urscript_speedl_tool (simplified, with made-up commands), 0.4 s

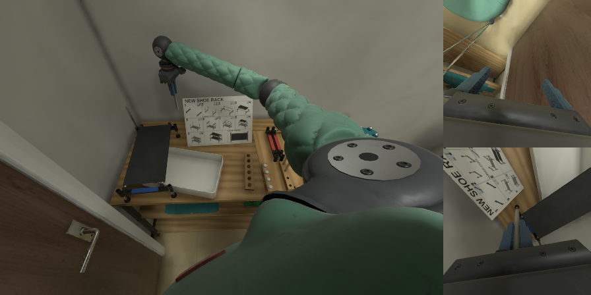R -245 493 785, 0 100 -1, -29 -1 -96, 11. L -296 956 -185, -25 87 42, -90 -5 -44, 110. Base. Head -38 50. Camera 1653, 0 77 64, 100 0 0

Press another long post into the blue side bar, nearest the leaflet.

right: speedl(in_tool([-0.126, -0.022, 0.173, 0.00, 0.00, 0.26]), a=5)
right: rq_move(254)
left: speedl(in_tool([0.001, 0.002, 0.001, 0.00, 0.00, 0.00]), a=5)
left: rq_move(0)
set_base([0.000, 0.000, 0.000])
set_head([0.00, 0.00])
